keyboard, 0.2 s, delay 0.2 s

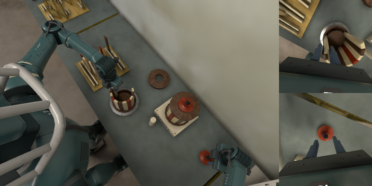R 368 797 -10, -1 100 0, -36 0 -93, 47. L -123 728 327, 0 100 0, 85 0 -52, 26. Base. Camera 871, 2 93 38, 100 -2 0

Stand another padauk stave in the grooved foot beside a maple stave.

L> r14
